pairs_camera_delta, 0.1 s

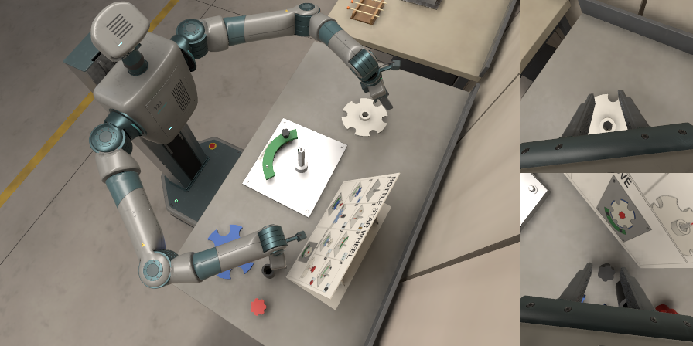R 67 291 1158, 12 40 91, 13 90 -41, 58. L 481 -275 1247, 59 29 76, 9 91 -41, 49. Base. Camera 1204, -12 -40 -91

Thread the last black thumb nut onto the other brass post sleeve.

R: position x=+0 y=+0 z=+0 grip=-40 | L: position x=+0 y=+0 z=+0 | base forward=+0 left=+0 turn_left=+0.0
